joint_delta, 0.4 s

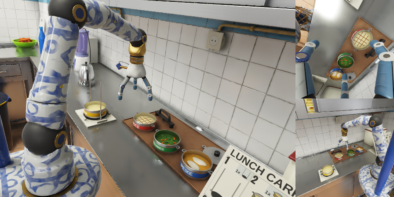R joints -35 14 -16 97 4 67 20, 471 164 237, 4 1 -100, 100 -3 4, 137, tips 0 -77 146, 66 39 147, -66 38 147. Torso joints 591. Base. Camera -12 -524 600, 57 71 -41, 80 -59 10

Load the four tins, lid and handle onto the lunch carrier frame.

R597544440532542443333501i501499501m499500501 B500500500
